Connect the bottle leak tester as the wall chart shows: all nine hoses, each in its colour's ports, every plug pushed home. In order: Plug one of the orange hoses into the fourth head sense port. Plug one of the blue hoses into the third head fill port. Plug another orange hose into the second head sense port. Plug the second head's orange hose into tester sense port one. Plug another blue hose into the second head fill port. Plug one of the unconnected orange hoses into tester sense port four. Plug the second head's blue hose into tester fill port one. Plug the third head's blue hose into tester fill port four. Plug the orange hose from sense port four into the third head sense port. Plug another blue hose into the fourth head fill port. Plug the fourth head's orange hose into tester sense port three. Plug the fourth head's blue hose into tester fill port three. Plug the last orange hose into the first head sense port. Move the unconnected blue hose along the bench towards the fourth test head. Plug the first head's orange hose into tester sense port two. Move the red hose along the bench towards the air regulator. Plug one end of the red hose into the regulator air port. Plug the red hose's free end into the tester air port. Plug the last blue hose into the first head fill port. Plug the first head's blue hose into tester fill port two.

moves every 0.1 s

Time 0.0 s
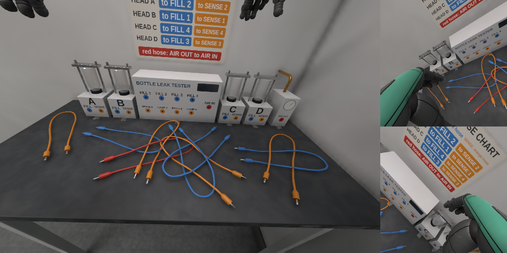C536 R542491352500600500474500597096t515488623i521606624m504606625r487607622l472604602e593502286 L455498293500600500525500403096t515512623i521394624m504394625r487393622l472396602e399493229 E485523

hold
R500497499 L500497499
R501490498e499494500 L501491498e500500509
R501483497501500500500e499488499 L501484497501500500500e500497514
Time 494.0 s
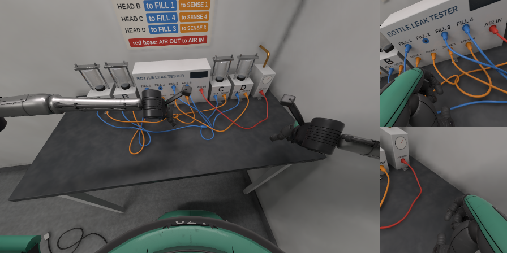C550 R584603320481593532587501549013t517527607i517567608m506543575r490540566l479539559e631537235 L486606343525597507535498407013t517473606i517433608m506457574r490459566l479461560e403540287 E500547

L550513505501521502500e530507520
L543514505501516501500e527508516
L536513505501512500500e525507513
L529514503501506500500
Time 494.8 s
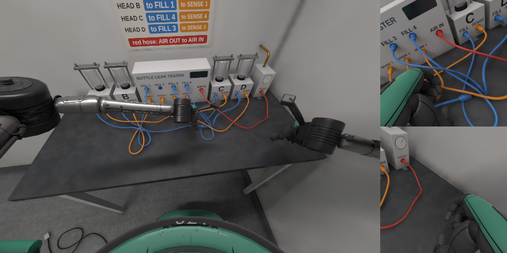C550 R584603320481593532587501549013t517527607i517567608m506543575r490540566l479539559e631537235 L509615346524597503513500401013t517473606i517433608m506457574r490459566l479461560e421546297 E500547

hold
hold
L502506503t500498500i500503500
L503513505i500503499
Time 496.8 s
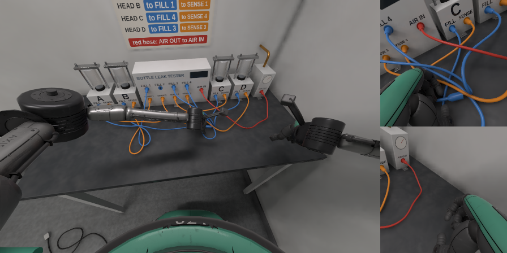C550 R584603320481593532587501549013t517527607i517567608m506543575r490540566l479539559e631537235 L519627349524597503512500401009t517470607i518436608m506457574r490460566l479461559e432553299 E500547

L500500500499502507500i500501500
L501500500498504514500e520489506
L505500501499505515500
L509500501499505512500
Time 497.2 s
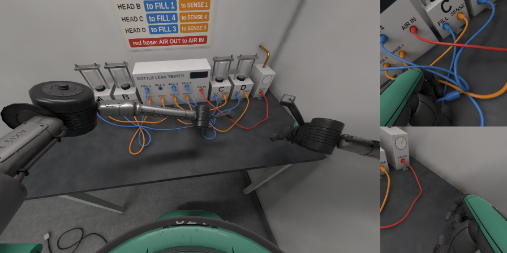C550 R584603320481593532587501549013t517527607i517567608m506543575r490540566l479539559e631537235 L519627349507600501507500400009t517470607i518436608m506457574r490460566l479461559e438551301 E500547

L511501500499505507500
L512501500500505503500i500501500
L511502500500504499500
L510502500500502495500
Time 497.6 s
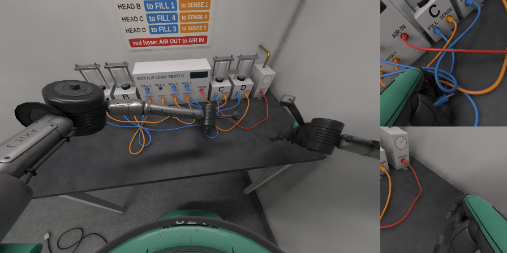C550 R584603320481593532587501549013t517527607i517567608m506543575r490540566l479539559e631537235 L523628349504600500502500400008t517470607i518437607m506457574r490460566l479461559e444550301 E500547

L507502500500501490500
L503502500500500486500m501499500
L500503499500500485500e479506496
L500503499500500486500i500499501
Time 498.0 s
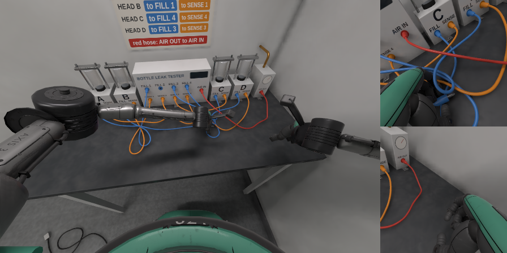C550 R584603320481593532587501549013t517527607i517567608m506543575r490540566l479539559e631537235 L525628349523597501501500400008t517470607i518438607m507456574r490460566l479461559e438553300 E500547

L500502499500500491500
hold
hold
Lt500499500i500500501
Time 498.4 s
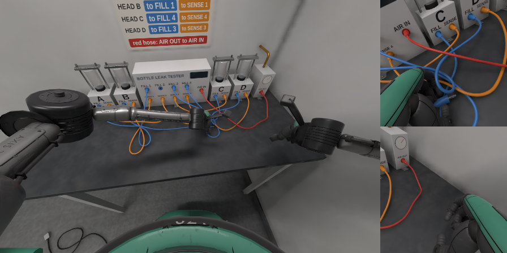C550 R584603320481593532587501549013t517527607i517567608m506543575r490540566l479539559e631537235 L525628349528596501501500400009t517470607i518437607m507456574r490460566l479461559e435554299 E500547

L501502499t500495500i500504501
hold
Lt500500499i501505500
Lt500499498i500502499
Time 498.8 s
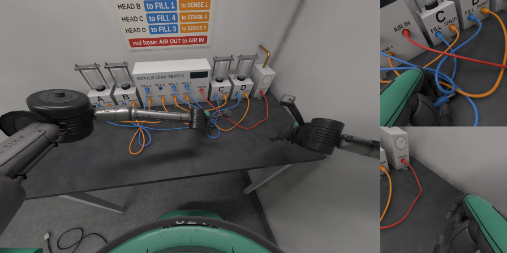C550 R584603320481593532587501549013t517527607i517567608m506543575r490540566l479539559e631537235 L526628349529596501501500400005t518468607i518441608m507456574r490460566l479461559e435554299 E500547

Lt501490494i502510494m500501498r500500498l500500498
Lt502480489i503517489m500500497r500500497
Lt503477486i505520487m500500497l501500497
Lm500500497r500500497
